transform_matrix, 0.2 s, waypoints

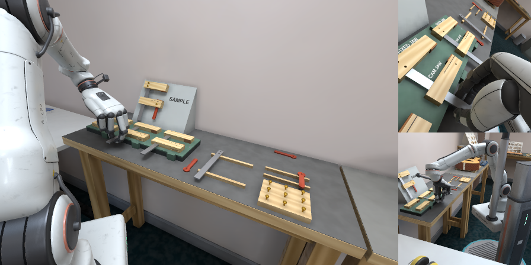R 174 483 36, 0 0 -100, 69 -73 0, 15, tips 21 47 176, 34 84 178, 9 84 178, -14 60 80, -31 60 72. Base. Camera 216 -267 392, 35 84 -42, 93 -36 6
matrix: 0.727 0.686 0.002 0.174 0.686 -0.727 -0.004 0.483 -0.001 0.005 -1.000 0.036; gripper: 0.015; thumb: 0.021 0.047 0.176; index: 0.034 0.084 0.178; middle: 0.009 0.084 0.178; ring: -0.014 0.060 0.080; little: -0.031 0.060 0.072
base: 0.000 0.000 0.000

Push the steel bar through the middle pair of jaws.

matrix: 0.727 0.687 0.003 0.175 0.687 -0.727 0.001 0.484 0.003 0.001 -1.000 0.036; gripper: 0.023; thumb: 0.020 0.042 0.177; index: 0.034 0.088 0.178; middle: 0.009 0.089 0.178; ring: -0.014 0.059 0.080; little: -0.030 0.059 0.073
